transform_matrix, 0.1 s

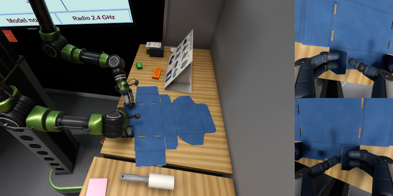R 437 -139 46, 20 24 -95, 12 -97 -22, 20, tips 0 -19 130, 12 18 131, -12 18 131. L 445 13 46, 28 -18 -94, 2 -98 19, 20, tips 0 19 129, 12 -18 131, -12 -19 130. Base. Camera 506 -599 750, 3 68 -73, 100 -5 0
right matrix: 0.972 0.118 0.201 0.437 0.068 -0.969 0.239 -0.139 0.223 -0.219 -0.950 0.046; gripper: 0.020; thumb: 0.000 -0.019 0.130; index: 0.012 0.018 0.131; middle: -0.012 0.018 0.131
left matrix: 0.960 0.022 0.281 0.445 0.074 -0.981 -0.178 0.013 0.271 0.192 -0.943 0.046; gripper: 0.020; thumb: 0.000 0.019 0.129; index: 0.012 -0.018 0.131; middle: -0.012 -0.019 0.130
base: 0.000 0.000 0.000

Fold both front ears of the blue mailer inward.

right matrix: 0.924 0.078 0.373 0.440 0.028 -0.990 0.138 -0.155 0.380 -0.117 -0.917 0.046; gripper: 0.011; thumb: 0.000 -0.014 0.130; index: 0.012 0.013 0.131; middle: -0.012 0.013 0.131
left matrix: 0.892 -0.013 0.452 0.444 0.028 -0.996 -0.085 0.029 0.451 0.089 -0.888 0.045; gripper: 0.011; thumb: 0.000 0.014 0.129; index: 0.012 -0.013 0.131; middle: -0.012 -0.014 0.130
